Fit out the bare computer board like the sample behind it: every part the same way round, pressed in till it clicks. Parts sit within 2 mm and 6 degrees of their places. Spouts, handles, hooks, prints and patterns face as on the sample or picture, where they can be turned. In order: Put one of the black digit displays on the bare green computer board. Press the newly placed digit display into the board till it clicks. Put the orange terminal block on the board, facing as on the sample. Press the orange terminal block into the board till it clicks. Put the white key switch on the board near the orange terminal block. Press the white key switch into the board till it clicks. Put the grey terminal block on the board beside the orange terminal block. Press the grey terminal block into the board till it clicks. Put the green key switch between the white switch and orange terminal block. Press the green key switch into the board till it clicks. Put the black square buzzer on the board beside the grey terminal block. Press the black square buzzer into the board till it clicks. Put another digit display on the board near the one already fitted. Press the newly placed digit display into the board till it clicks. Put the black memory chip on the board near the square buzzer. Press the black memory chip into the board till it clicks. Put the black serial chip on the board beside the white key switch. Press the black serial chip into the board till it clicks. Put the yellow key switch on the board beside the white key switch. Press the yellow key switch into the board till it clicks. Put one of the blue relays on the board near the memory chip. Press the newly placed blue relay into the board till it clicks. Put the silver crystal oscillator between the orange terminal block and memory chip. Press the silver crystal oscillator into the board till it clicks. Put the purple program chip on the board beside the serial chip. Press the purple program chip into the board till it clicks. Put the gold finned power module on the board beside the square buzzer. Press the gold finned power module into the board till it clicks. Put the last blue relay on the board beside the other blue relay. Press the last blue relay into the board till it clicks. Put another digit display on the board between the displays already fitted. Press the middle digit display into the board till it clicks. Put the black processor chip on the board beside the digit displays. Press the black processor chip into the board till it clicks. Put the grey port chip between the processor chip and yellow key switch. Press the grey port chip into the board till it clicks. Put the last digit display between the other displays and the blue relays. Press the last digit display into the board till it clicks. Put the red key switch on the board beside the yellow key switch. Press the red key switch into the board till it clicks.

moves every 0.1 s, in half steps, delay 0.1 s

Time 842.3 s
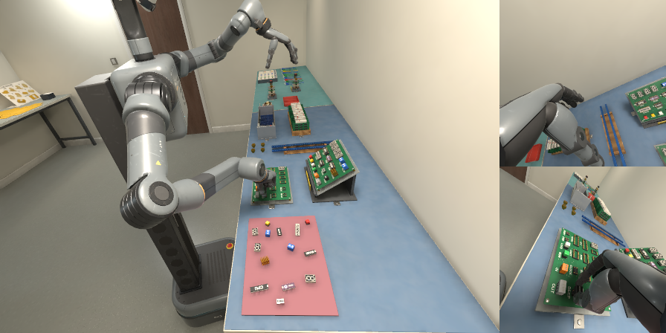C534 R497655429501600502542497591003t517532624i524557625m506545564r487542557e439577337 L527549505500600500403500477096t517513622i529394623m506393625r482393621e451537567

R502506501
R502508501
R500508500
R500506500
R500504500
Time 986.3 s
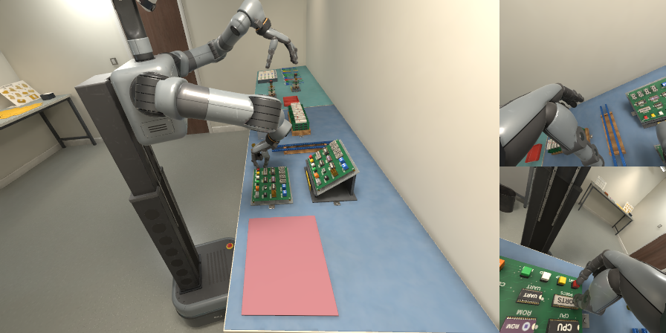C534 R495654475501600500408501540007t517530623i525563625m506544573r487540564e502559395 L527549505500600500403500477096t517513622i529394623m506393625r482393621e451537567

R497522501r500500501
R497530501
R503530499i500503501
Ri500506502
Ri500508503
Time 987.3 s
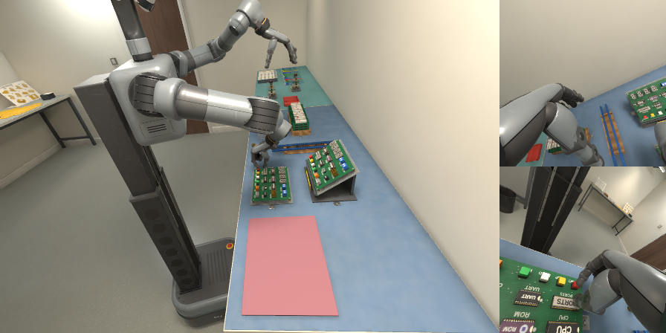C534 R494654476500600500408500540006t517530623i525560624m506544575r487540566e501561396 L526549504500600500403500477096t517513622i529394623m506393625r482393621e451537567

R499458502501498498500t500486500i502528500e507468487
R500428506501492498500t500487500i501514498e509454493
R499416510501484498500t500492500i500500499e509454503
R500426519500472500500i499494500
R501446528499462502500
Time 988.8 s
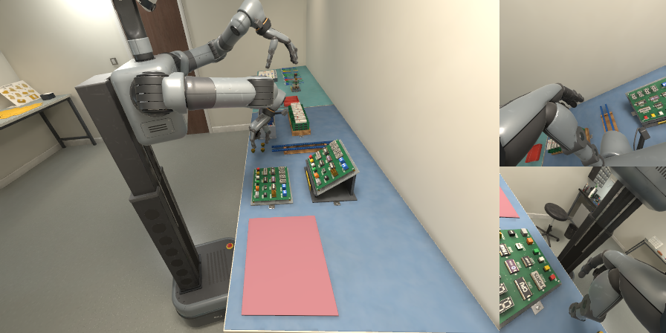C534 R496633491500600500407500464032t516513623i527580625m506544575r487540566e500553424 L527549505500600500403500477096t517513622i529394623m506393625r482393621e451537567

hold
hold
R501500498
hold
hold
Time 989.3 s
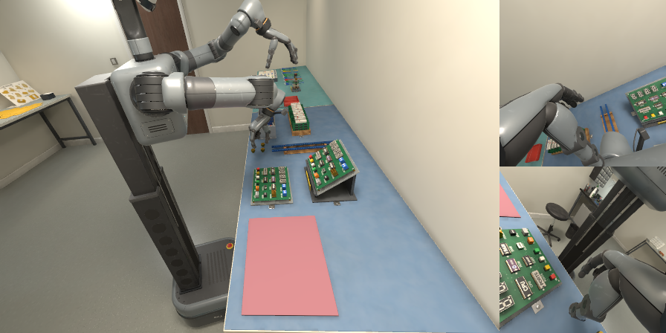C534 R496633492500600500407500464032t516513623i527580625m506544575r487540566e500553424 L527549505500600500403500477096t517513622i529394623m506393625r482393621e451537567

hold
hold
hold
hold
hold
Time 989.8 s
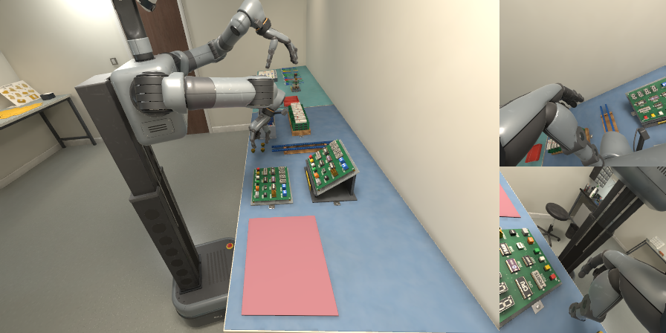C534 R496633492500600500407500464032t516513623i527580625m506544575r487540566e500553424 L527549505500600500403500477096t517513622i529394623m506393625r482393621e451537567

done
